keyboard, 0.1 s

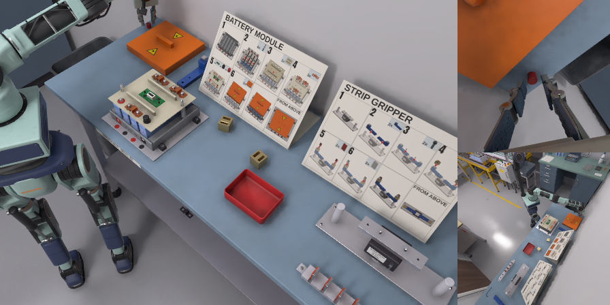R -350 1021 1480, -12 93 34, -95 -1 -31, 32. Base. Camera 1914, 0 80 60, 100 0 0

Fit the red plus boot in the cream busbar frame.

> f3
